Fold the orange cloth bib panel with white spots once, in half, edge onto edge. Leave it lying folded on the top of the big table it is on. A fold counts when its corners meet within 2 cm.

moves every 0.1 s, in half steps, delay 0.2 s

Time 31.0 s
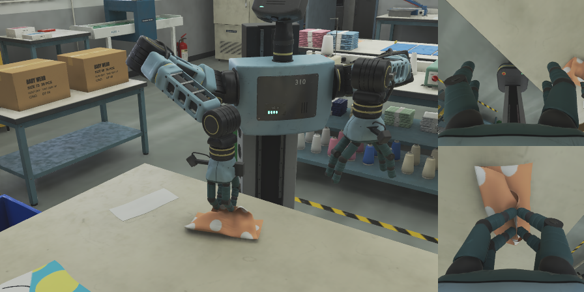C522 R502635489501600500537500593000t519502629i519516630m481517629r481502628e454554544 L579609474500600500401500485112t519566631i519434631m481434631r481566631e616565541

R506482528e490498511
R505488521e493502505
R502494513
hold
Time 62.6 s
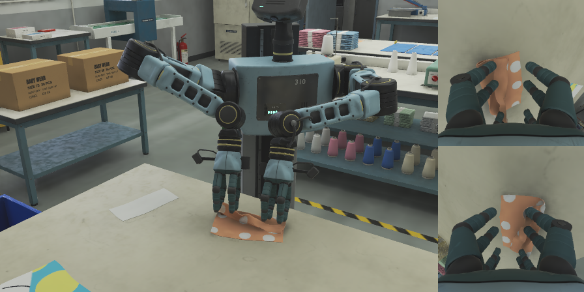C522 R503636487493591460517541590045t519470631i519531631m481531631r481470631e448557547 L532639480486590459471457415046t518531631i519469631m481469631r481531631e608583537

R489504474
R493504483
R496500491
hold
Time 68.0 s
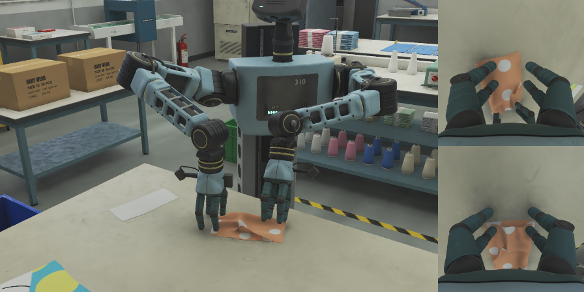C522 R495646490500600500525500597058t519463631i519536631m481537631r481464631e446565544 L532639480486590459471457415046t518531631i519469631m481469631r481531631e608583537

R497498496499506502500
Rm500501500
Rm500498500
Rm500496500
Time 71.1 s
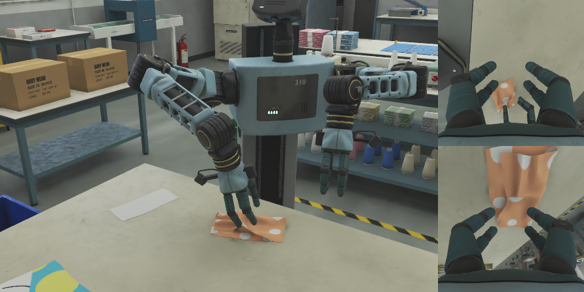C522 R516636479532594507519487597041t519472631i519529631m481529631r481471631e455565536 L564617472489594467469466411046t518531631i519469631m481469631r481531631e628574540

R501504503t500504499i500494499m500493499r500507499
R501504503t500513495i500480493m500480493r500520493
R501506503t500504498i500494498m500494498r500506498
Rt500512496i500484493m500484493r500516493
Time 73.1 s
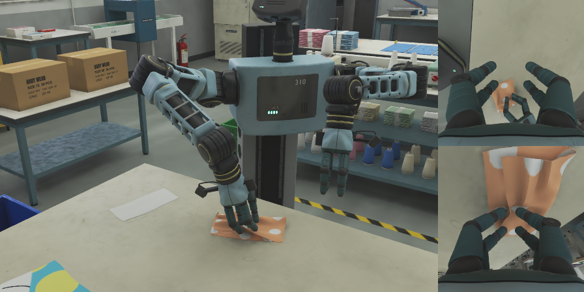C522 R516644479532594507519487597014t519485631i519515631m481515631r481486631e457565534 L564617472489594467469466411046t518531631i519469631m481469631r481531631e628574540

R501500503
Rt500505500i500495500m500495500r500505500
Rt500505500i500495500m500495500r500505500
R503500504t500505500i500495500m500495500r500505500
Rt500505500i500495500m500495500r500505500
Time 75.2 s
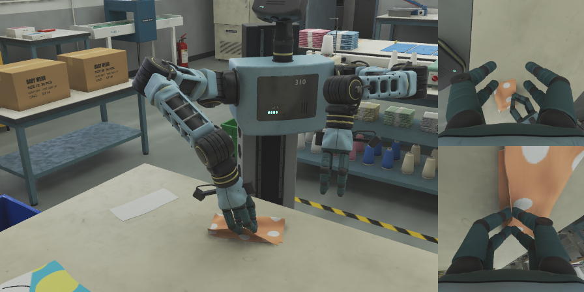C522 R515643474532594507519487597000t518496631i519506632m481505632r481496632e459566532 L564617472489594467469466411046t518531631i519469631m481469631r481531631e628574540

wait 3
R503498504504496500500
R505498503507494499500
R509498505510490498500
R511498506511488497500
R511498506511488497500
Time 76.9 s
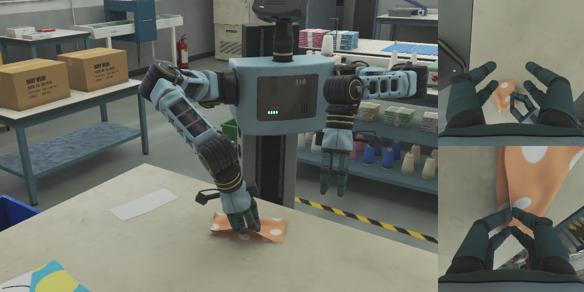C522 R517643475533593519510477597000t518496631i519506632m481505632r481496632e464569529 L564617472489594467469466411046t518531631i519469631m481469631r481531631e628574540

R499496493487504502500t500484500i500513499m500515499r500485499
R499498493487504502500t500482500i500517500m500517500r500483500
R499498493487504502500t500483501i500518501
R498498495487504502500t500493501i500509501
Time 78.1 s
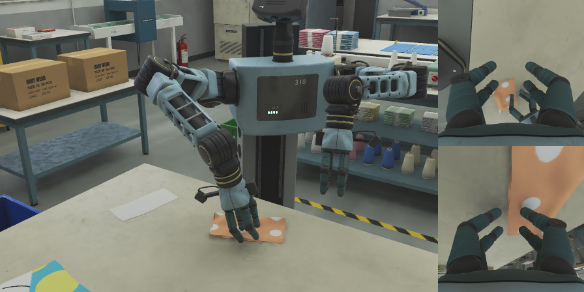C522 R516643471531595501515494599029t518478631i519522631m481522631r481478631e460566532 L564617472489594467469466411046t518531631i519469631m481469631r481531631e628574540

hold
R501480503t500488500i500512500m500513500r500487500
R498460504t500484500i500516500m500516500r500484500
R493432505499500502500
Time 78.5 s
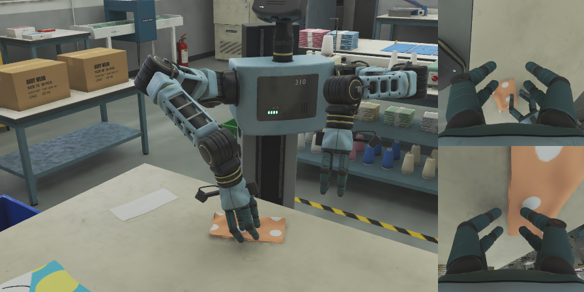C522 R516643471530595501516494599033t518475631i519524631m481524631r481476631e460565532 L564617472489594467469466411046t518531631i519469631m481469631r481531631e628574540

R484414510500500504500
R464406517499500511500e481468528
R441408523499500515500
R418422532500500518500
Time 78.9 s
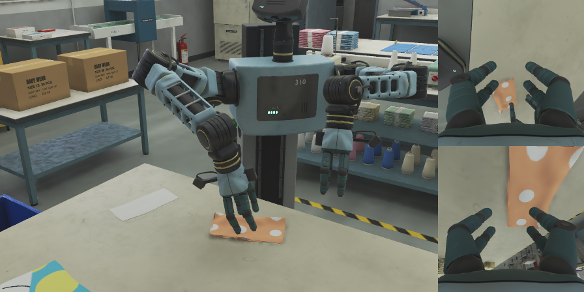C522 R514631472528596501516495599060t518462631i519538631m481537631r481463631e459560536 L564617472489594467469466411046t518531631i519469631m481469631r481531631e628574540

R404434538499500520500
R393448541500502518500
R388456541500502518500
R393466541500500518500
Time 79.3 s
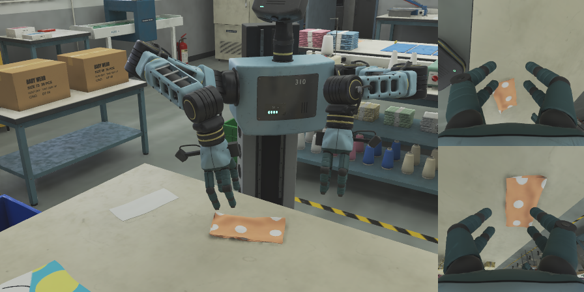C522 R499620477519598499517498599060t518462631i519538631m481538631r481462631e451557544 L564617472489594467469466411046t518531631i519469631m481469631r481531631e628574540

R401472538500500518500
R418480532500500518500
R437488526500502518500e477510526
R459494517
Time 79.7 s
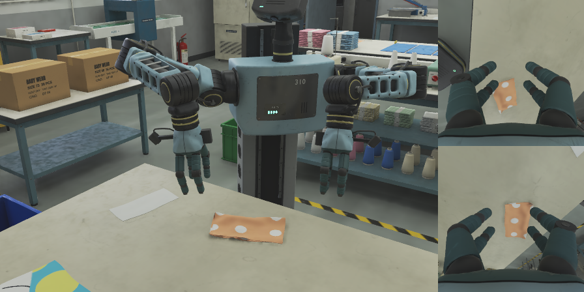C522 R483615483511599498517500599060t518462631i519538631m481538631r481462631e443557553 L564617472489594467469466411046t518531631i519469631m481469631r481531631e628574540

hold
R493498505
hold
hold
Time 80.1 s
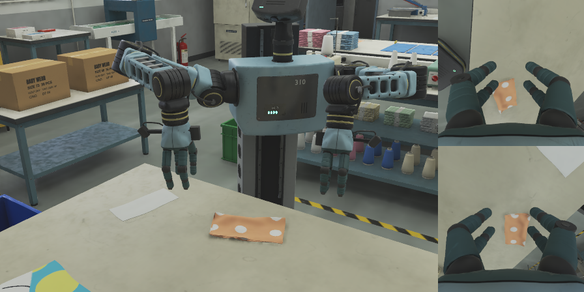C522 R478614485506600498518501598060t518462631i519538631m481538631r481462631e441559555 L564617472489594467469466411046t518531631i519469631m481469631r481531631e628574540

hold
hold
hold
hold
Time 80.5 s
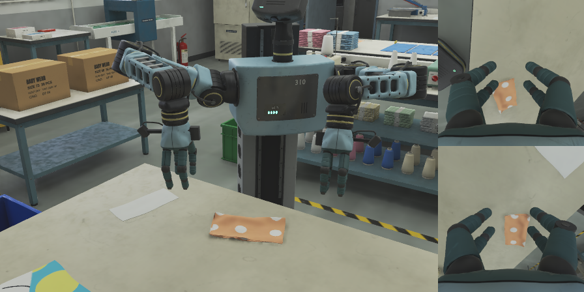C522 R478614485505600498518501598060t518462631i519538631m481538631r481462631e441558555 L564617472489594467469466411046t518531631i519469631m481469631r481531631e628574540

hold
hold
hold
hold
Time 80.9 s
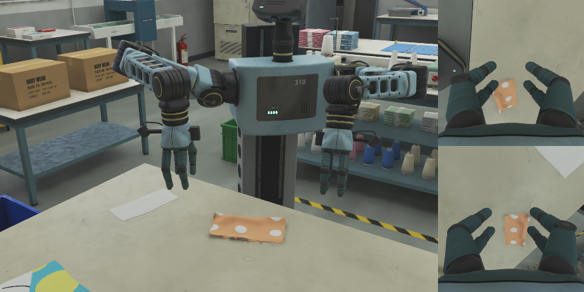C522 R478614485505600498518501598060t518462631i519538631m481538631r481462631e442558555 L564617472489594467469466411046t518531631i519469631m481469631r481531631e628574540

done
